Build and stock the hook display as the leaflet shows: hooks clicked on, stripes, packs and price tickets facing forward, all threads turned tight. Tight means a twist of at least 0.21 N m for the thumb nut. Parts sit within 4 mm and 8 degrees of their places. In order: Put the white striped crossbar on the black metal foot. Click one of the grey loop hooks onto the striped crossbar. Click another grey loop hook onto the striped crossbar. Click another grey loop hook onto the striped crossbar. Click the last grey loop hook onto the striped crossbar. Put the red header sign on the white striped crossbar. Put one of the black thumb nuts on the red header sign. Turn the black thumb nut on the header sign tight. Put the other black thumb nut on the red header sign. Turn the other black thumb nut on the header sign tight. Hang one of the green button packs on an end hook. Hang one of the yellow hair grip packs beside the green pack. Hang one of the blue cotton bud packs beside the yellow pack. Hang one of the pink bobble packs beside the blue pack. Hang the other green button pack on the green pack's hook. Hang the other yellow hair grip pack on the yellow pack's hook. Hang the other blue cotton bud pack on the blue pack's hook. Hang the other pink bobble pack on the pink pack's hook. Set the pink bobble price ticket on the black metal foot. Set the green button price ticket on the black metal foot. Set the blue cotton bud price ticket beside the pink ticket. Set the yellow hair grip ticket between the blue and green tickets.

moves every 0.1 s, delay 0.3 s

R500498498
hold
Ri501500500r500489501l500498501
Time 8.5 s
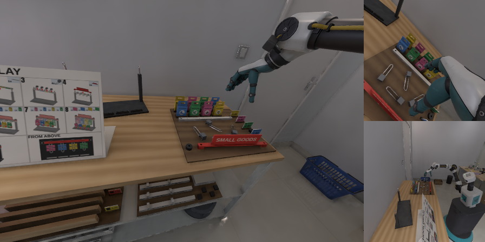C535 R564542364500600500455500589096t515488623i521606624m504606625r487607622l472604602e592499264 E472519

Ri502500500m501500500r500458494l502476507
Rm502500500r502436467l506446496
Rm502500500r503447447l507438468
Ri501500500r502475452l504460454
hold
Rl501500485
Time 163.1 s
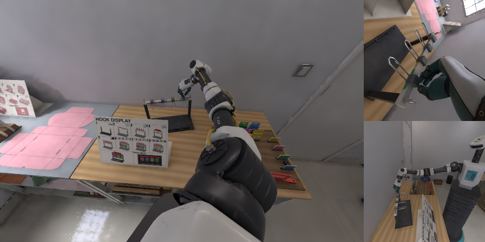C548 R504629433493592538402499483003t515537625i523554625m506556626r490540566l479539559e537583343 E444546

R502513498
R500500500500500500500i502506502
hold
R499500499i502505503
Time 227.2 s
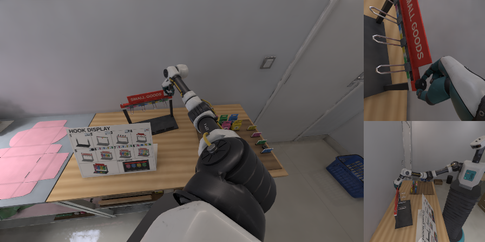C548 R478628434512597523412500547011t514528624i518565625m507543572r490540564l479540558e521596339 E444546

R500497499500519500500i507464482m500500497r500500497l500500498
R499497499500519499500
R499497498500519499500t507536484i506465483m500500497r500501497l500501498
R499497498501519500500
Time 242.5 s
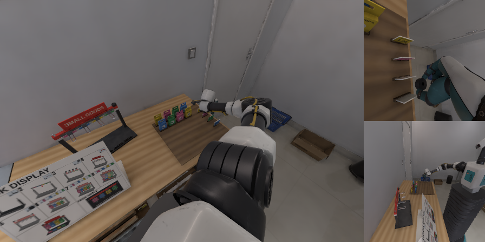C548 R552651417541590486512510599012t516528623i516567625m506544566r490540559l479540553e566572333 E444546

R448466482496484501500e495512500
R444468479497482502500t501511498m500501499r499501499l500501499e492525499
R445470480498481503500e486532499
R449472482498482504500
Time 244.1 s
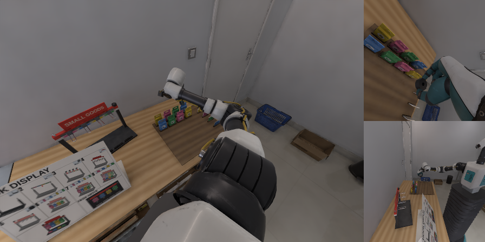C548 R499621402542591502454519587014t515527624i515567625m506545565r490542558l479541553e553591334 E444546

hold
B500500503
B500500512
B500500524
B500500536
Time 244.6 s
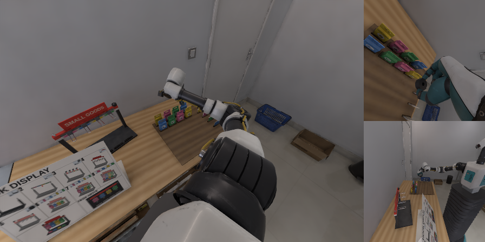C548 R499622403542591502454519587014t515527624i515567625m506545565r490542558l479541553e553592334 E444546

B501500548
B501500557
R498499500 B500500564
B500500569
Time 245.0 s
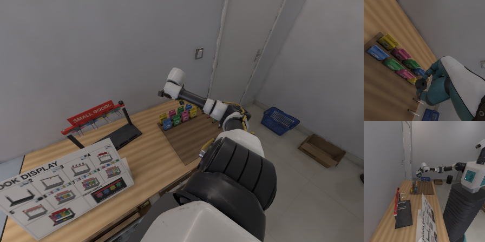C548 R499621403542591502454519587014t515527624i515567625m506545565r490542558l479541553e550592335 E444546

B501500574
B501500575
B501500575
B500499573
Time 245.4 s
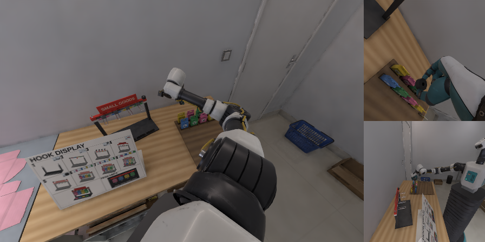C548 R499622403542591502454519587014t515527624i515567625m506545565r490542558l479541553e549592335 E444546

B500499568
B501500563
B501500554
B500500545
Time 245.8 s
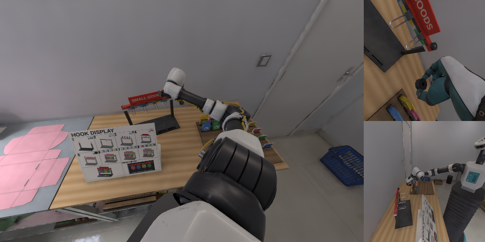C548 R499622403542591502454519587014t515527624i515567625m506545565r490542558l479541553e550592335 E444546

B500500533
B500500521
B500500509
hold
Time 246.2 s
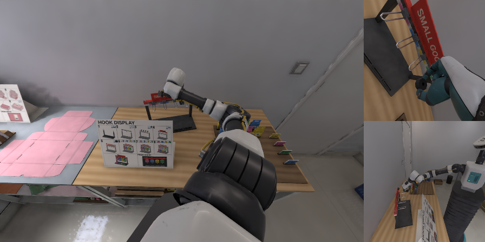C548 R499622403542591502454519587014t515527624i515567625m506545565r490542558l479541553e552592334 E444546

hold
hold
hold
hold
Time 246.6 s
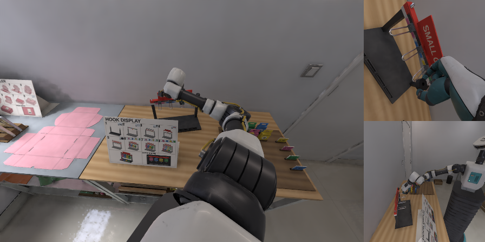C548 R499622403542591502454519587014t515527624i515567625m506545565r490542558l479541553e553592334 E444546

R489496499500495502500
R476494499499490503500
R464493499498486505500
R454492499498482506500
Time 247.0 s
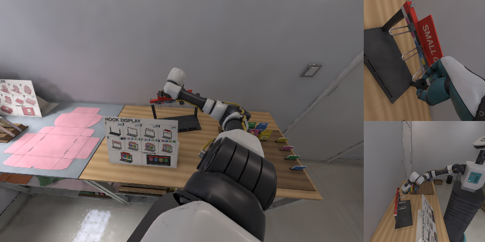C548 R497621403541591503452518586014t515527624i515567625m506545565r490542558l479541553e552593334 E444546

R446490500499479506500
R441491502499478507500
R440492505500478507500t499505499i501495499
R443494509501478507500t500506499i502493499
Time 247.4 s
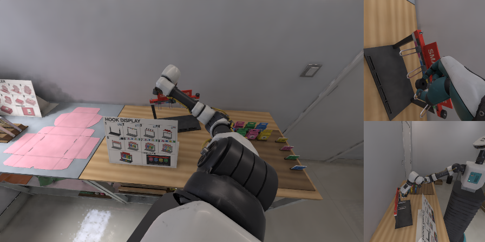C548 R479619403532594510431516570014t515527624i515567625m506545565r490542558l479541553e533604333 E444546

R449496516502479507500t500508499i502492499m500500499r500501499l500501499
R460498523503481507500t501509498i502491498m500500498r500501498
R476500527504485506500t501510498i501490498
R490504528504488505500t501511497i501489497l500500499
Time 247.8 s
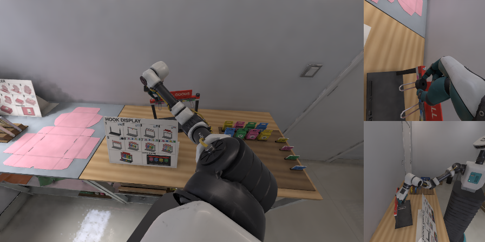C548 R455617408518597518411508545013t514527624i516567625m506545565r490542558l479541553e509604333 E444546

R499509518503493503500
R502512507t501512497i501488497
R502509500t501510498i501489498m500500499
Rt501506499i501493499
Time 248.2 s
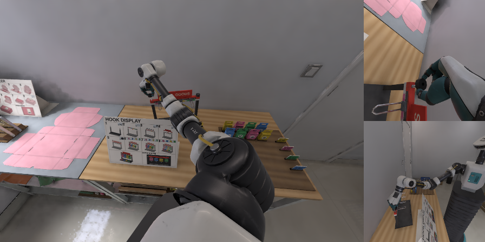C548 R447619419508597524404501528012t514528624i516567625m506545563r490543557l478542551e501597336 E444546

Rt501504499i501495499m500500501
Rm500500502r500500501l501500501
Rt500505499
Rm500500502r500499502l501499502
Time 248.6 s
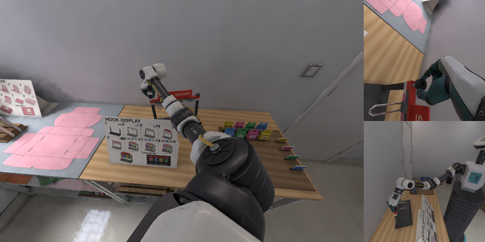C548 R447622420507597524404500528013t515527624i516567626m506545563r490543556l478542551e502598336 E444546

hold
R502497498
hold
R501498498
hold
